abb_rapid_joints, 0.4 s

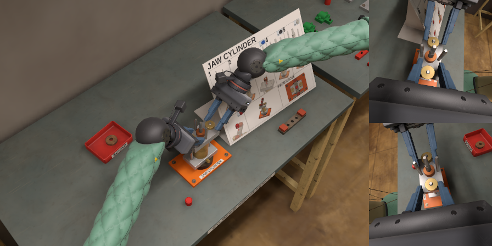R joints -46 123 55 116 -40 46 -43, 696 -173 1023, 12 70 -70, 99 -17 0, 36. L joints 99 33 -82 104 -59 60 -31, 709 -96 1023, -11 -69 -71, -99 16 -1, 35. Torso joints 456. Base. Camera 257 503 2060, 39 -47 -79, -79 -61 -2
T_ROB_R: MoveAbsJ [-46.0,122.9,55.5,115.9,-39.6,46.2,-42.8], vmax, fine, tool0;
T_ROB_R: g_MoveTo 35.6;
T_ROB_L: MoveAbsJ [99.0,33.0,-82.4,104.1,-58.7,60.2,-31.2], vmax, fine, tool0;
T_ROB_L: g_MoveTo 35.4;
Set_torso [456.4];
Set_base [0.0,0.0,0.0];

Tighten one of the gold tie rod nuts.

T_ROB_R: MoveAbsJ [-45.6,122.6,55.3,116.0,-39.6,46.7,-42.6], vmax, fine, tool0;
T_ROB_R: g_MoveTo 34.3;
T_ROB_L: MoveAbsJ [99.0,33.1,-82.3,104.1,-58.4,60.4,-31.2], vmax, fine, tool0;
T_ROB_L: g_MoveTo 34.2;
Set_base [-0.2,-0.2,-0.1];
